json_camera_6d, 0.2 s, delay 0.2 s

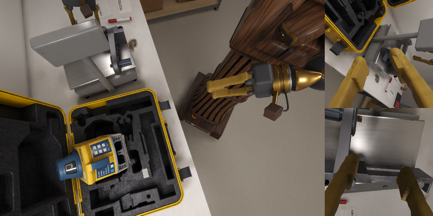R -261 -279 541, -17 43 89, -96 13 -25, 56. L 140 -48 407, -85 10 51, -52 -29 -80, 32. Camera 760, 2 -26 -97
{"right": {"position": [-0.261, -0.279, 0.541], "rotation": [0.224, 0.895, -0.386, -0.959, 0.132, -0.252], "gripper": 0.056}, "left": {"position": [0.140, -0.048, 0.407], "rotation": [-0.067, 0.950, -0.305, -0.517, -0.295, -0.804], "gripper": 0.032}}

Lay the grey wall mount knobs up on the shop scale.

{"right": {"position": [-0.262, -0.280, 0.542], "rotation": [0.224, 0.895, -0.386, -0.959, 0.132, -0.251], "gripper": 0.056}, "left": {"position": [0.141, -0.048, 0.407], "rotation": [-0.067, 0.950, -0.305, -0.517, -0.295, -0.804], "gripper": 0.032}}
